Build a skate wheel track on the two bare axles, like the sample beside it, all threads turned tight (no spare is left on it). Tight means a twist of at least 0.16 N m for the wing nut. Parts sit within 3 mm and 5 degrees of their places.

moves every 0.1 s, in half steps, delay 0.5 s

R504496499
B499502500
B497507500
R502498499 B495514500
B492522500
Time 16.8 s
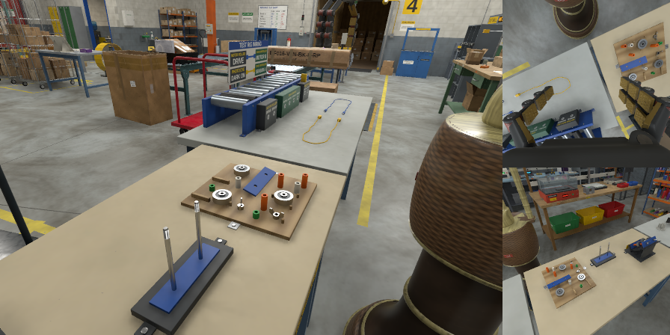C526 R563506467501600500428500430132e642388416

B489529500
B487536500
B485541500
B483545500
B482548500
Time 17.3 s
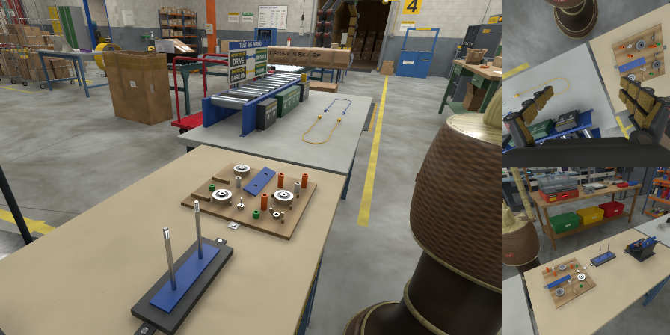C526 R562506464501600499428500430132e641388414

B481550500
B481551500
B481551500
B481550500
B482548500
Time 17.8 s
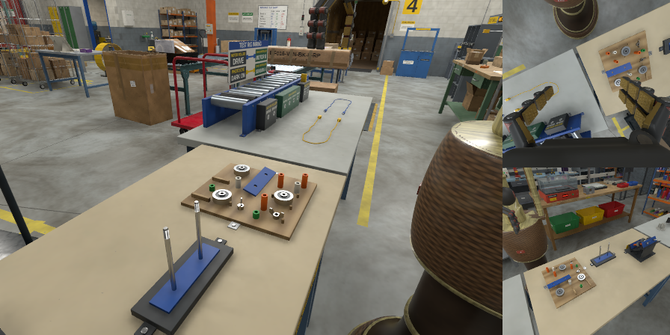C526 R552506441501600499428500430132e630388391

B484544500
B486539500
B487533500
B490527500
B492520500
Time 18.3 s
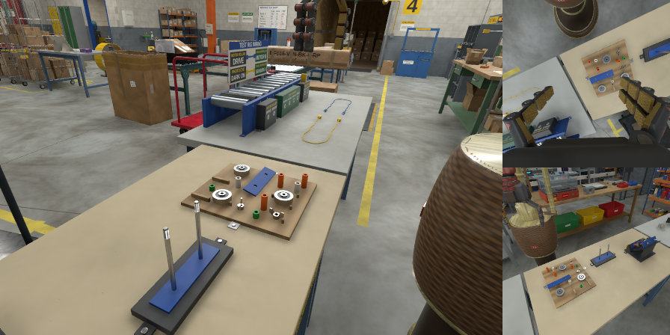C526 R541507419501600500428500430132e620388371

R504496501 B495513500
hold
hold
hold
hold
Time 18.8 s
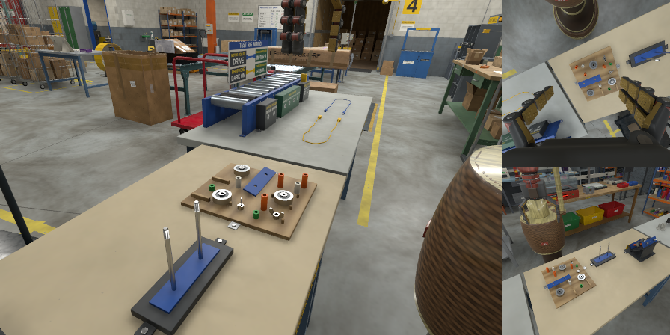C526 R533506402501600500428500430132e612388353

hold
hold
hold
hold
R504498501500500500468
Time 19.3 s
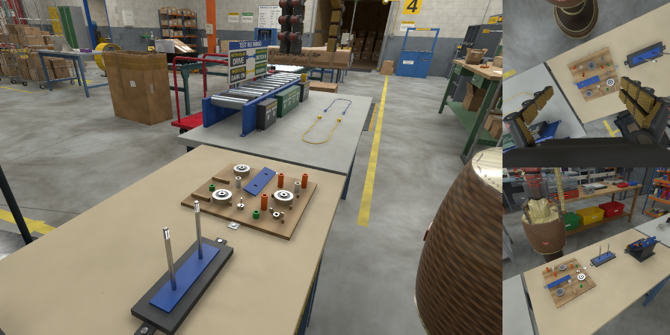C526 R533506401501600499428500430132e610388350

R500500500499494502500
R495504496501486502500
R487512494501474502500
R479520492502462501500
R471528492500450500500
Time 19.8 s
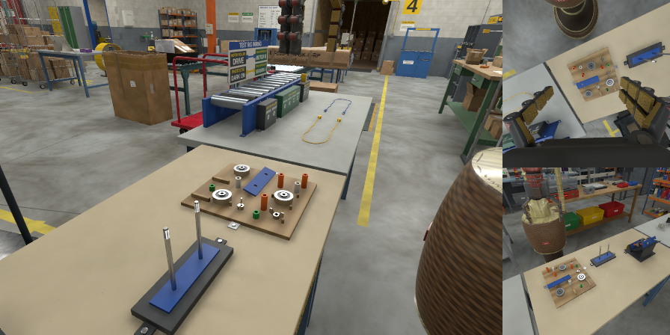C526 R532506400501600500428500430132e610388350

R465532492500442500500
R465536490500438500500
R465534490499436502500
R466534488499436502500
R465534490499438502500
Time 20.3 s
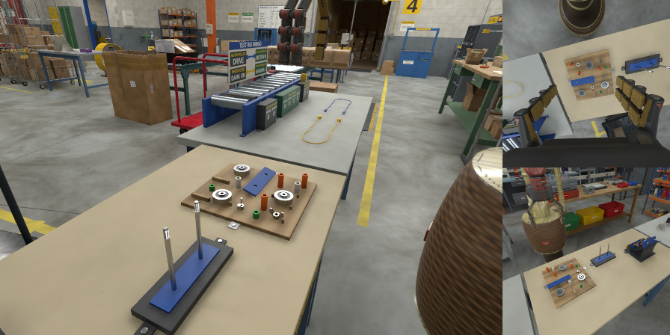C526 R529510399500600500445500417116e608389351

R466536488502438501500
R463534490501436502500
R464534488499436502500
R465532490500438500500
R465534490502438501500
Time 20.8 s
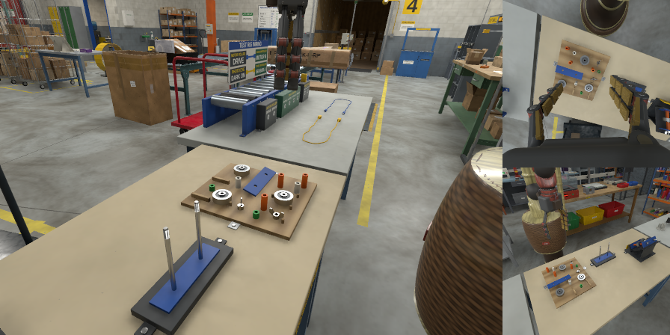C526 R518521396501600500503500400100e596394355

R465534490501438502500
R466534488499438502500
R467532491499440502500
R471530492500448500500
R479526494500460500500
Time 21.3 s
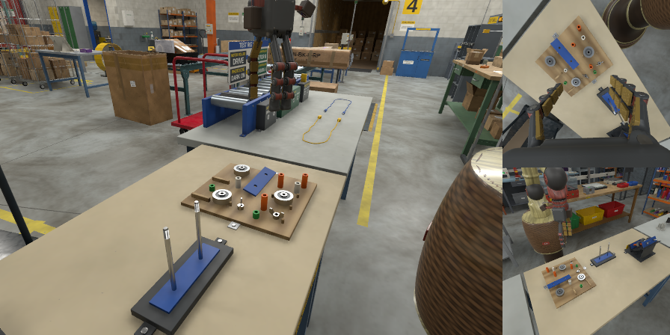C526 R508530394501600500556500417100e585399358

R489522495499476502500
R497518497499488502500
R501508498
hold
hold
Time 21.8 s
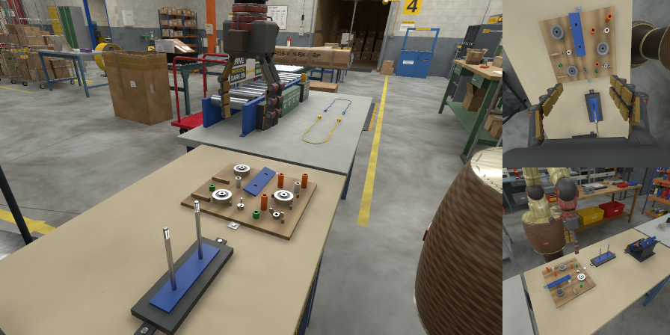C526 R500538391501600500586499450100e577403359

hold
hold
R504496501
R506494500
hold
R506494500
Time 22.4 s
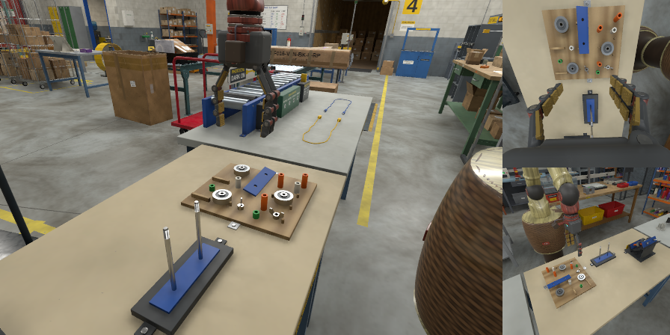C526 R498542391500600500590500457100e574406360

R504496501500498500500
hold
hold
hold
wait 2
R505504495502506501460
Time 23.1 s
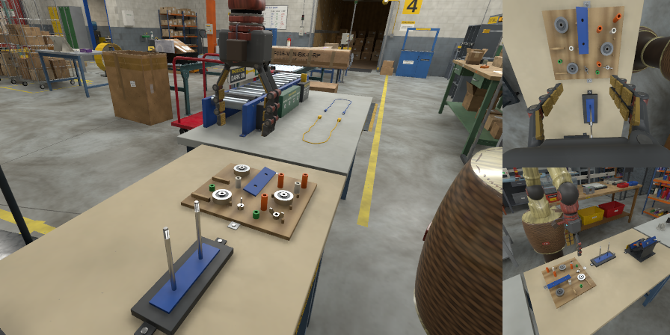C526 R499541391500600500591500458100e575405360

R509516492501510502460
R515534485499520502460
R518550482500528500500
R524570476500538500460
R525582472500544500460
R528586468498546501460
R525582472499542502460
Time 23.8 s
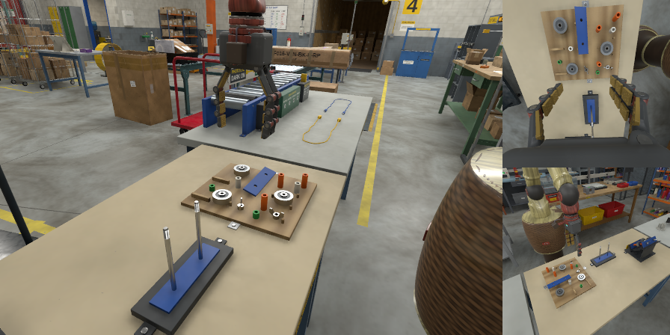C526 R499543390500600500589500455100e574406360

R521572479499532502462
R514562487500520500500
R508556494
R505554497500502500500
R504540499
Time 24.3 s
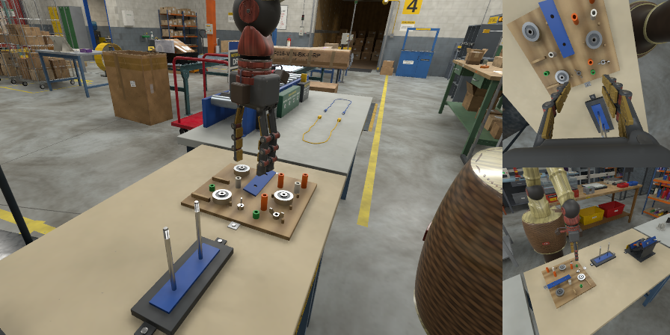C526 R504561384500600500569500428065e568412360

R502524501
hold
hold
hold
hold
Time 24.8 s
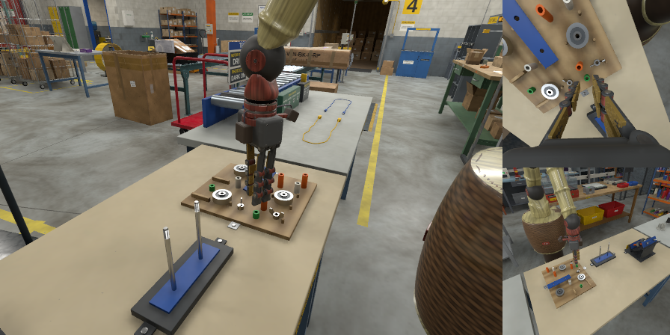C526 R507579381500600500557500418027e560420362

R502498501
hold
hold
hold
R504502499
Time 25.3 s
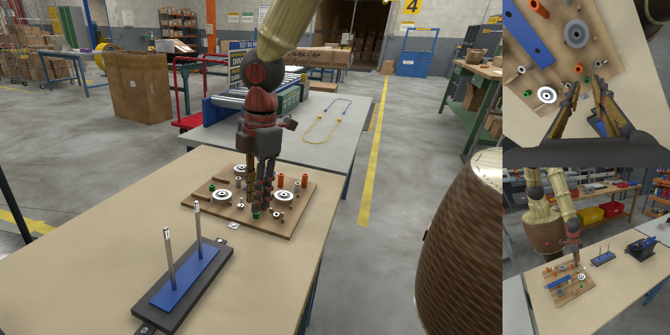C526 R507582381500600500557500418027e559423363

R507510498
R507524498
R504530499
R502528501
R502516501499502502482
R502506501
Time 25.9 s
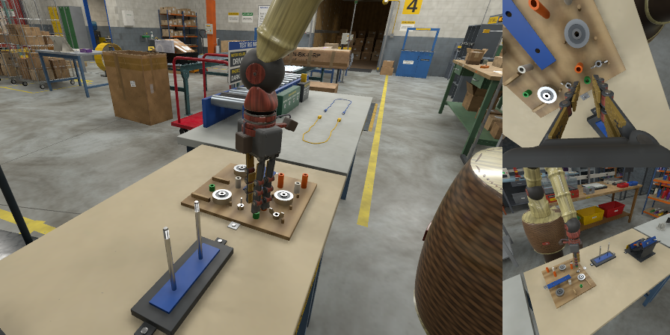C526 R507583381500600500557500418027e558423363

R504500499
hold
hold
hold
hold
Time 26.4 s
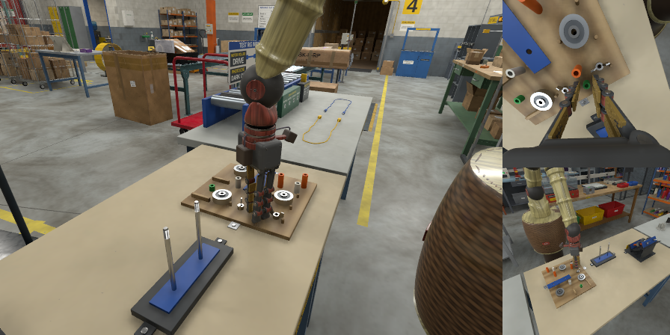C526 R507589381500600500556500417027e555427364

hold
R502498501500500500495
hold
hold
R504488499
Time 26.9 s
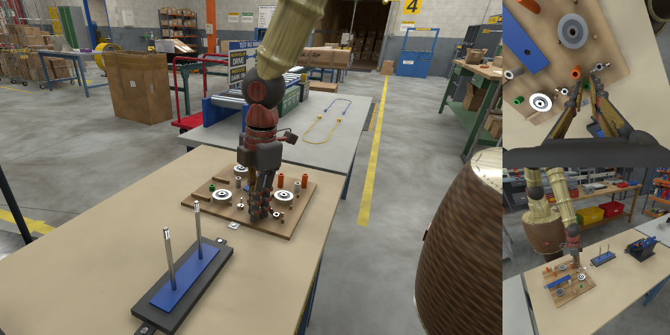C526 R507590381499600500556500417014e555428364

R504474499
R502452501
R502432499
R500410494500498500500
R494398486500494500500
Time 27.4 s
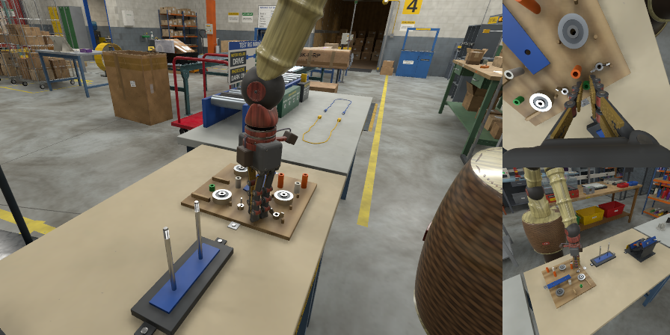C526 R507590381500600500556500417013e555428364

R482398468501490498500
R470406452499484498500
R459412438499480498500
R455418433498478499500
R454422429500478500500
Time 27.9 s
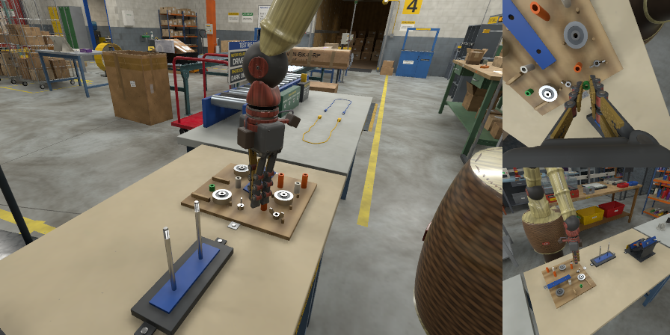C526 R507577380499600500556501417013e562419361

R455428425500476500500
R452440420500476500500
R447454416498476501500
R442472411498476501500
R439484408498476501500
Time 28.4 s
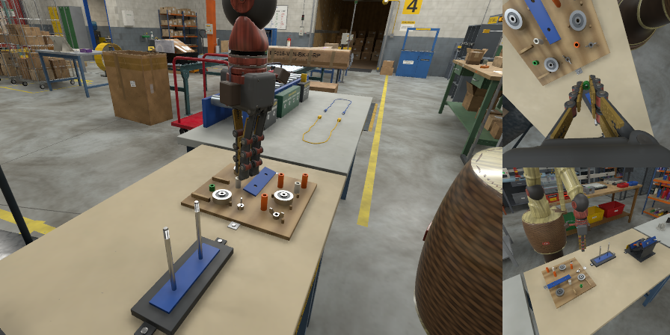C526 R499554368500600500567500426013e570408351

R441494408500478500500
R446496414500480500500
R456506427498484501500
R469518448498488501500
R485524473498492501500
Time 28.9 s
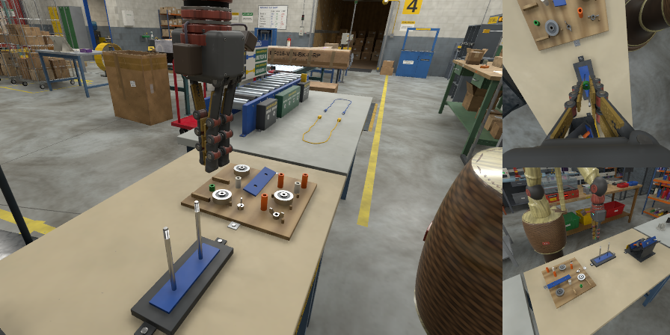C526 R485541348500600500581500442013e569407342

R496522491
R502512501
hold
hold
hold
